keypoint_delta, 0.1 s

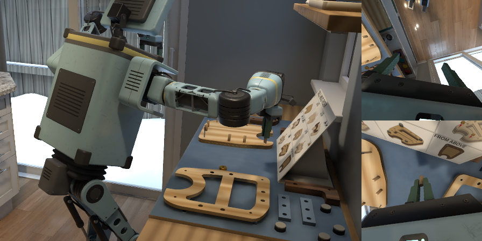R 354 498 1328, -1 100 -1, 28 0 -96, 10. L -132 325 1824, 0 100 0, -73 0 68, 110. Base. Camera 638, 2 33 94, 100 -5 0

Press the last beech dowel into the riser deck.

R501500567504500491498500510 L500500500 B500500500
